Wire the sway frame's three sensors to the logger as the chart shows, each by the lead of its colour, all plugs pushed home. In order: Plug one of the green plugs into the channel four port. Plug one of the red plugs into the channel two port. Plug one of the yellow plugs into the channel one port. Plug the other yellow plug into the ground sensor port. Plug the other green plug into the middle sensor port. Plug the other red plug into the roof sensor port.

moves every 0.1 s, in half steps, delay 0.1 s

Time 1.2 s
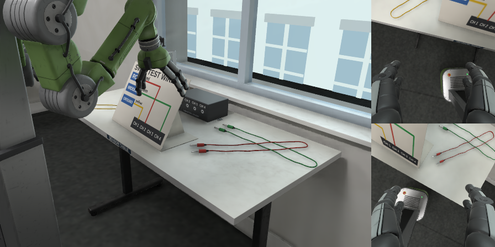C522 R481574501518594528594492468126t518426647i518574647m482574647r482426647e435554428 L359588568525592530579498439126t518574647i518426647m482426647r482574647e377555484

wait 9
R503498503 L497498503t500499500i500501500m500501500r500499500
R517490515501502499500 L485492517504504499500t500494500i500506500m500506500r500494500
R533478529503504497500 L471486533510508499500t500488500i500512500m500512500r500488500
R553468547504504496500 L453476553516514499500t500489500i500511500m500511500r500489500
R566460558504506496500 L439466566520518498500t500491500i500511500m500511500r500489500
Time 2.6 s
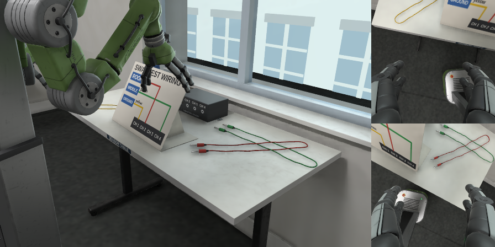C522 R488570507520593530594491466126t518426647i518574647m482574647r482426647e440554436 L353585575528589534575502434109t518563647i518437647m482437647r482563647e374556493

R576458554507510493500 L435456571521520499500t500494500i500511500m500511500r500489500
R582456543510512490500 L439450566518518502500t500495500i500511500m500511500r500489500
R588458529512514489500 L451446553515516505500t500495500i500511500m500511500r500489500
R593460516512516486500e534494539 L461446537511514506500t500493500i500511497m500511497r500489497e477492528
R598462504515520483500 L474454522508510506500t500492499i500511492m500511492r500489492e469488535
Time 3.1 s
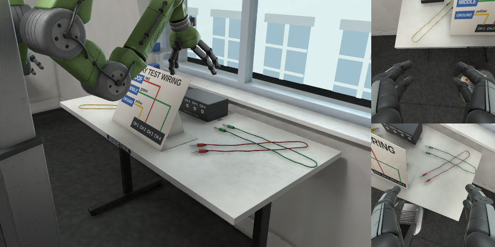C522 R512559518531589534588487454126t518426647i518574647m482574647r482426647e452551453 L339572592534584543563514423083t518553647i518454646m482454646r482546646e362552511

R598464495517520483500 L484462512503508506500t500492499i500512486m500512486r500488486
R598466493517520483500 L493478504501504504500t500491496i500512487m500512487r500488487
R598466495516522482500 Lt500491493i500511492m500511492r500489492
R598468495516522482500 Lt500491490i500511497m500511497r500489497
R595468495516520485500 Lt500488488i500506499m500506499r500494499
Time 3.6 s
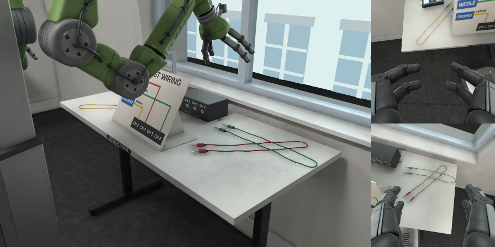C522 R539549517550578538575483436126t518426647i518574647m482574647r482426647e463553460 L337567594533584543559516421048t518538639i518473631m482473631r482527631e359551514

R578472495514516486500 Lt500490492i500506500m500506500r500495500
R557478496510512488500 Lt500492496i500505500m500505500r500495500
R530488497506508492500 Lt500494499
Lt500495500
R500498497 Lt500494500
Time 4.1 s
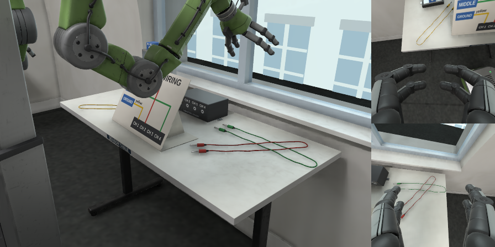C522 R553544517559571538567483428126t518426647i518574647m482574647r482426647e469553463 L337567594533584543559517421029t518525631i518480631m482480631r482520631e359551514

Lt500496498i500504498m500504498r500497498
Lt500498500i500500499m500500499r500500499
Lt500499500i500499500m500499500r500501500
L500498497
R497498497
hold
